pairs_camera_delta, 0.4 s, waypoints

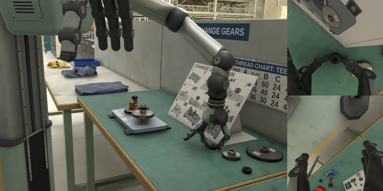R -67 -74 396, -2 97 25, 28 -24 93, 126, tips 0 -75 145, 23 74 147, 0 74 147, -23 74 147. L 260 182 1042, -2 97 25, 88 14 -46, 29, tips 0 25 145, 23 -103 129, 0 -22 147, -23 -100 132. Base. Camera 450, 2 -97 -25

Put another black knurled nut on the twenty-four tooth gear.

R: position x=+0 y=+0 z=+0 rotation rx=-0.1 ry=+0.0 rz=+0.0 | L: position x=+0 y=+3 z=+0 rotation rx=+0.0 ry=+0.0 rz=-0.1 grip=-21 thumb thumb_x=+0 thumb_y=-22 thumb_z=-7 index index_x=+0 index_y=+3 index_z=+3 middle middle_x=+0 middle_y=+32 middle_z=-14 ring ring_x=+0 ring_y=+1 ring_z=+1 | base forward=+0 left=+0 turn_left=+0.0
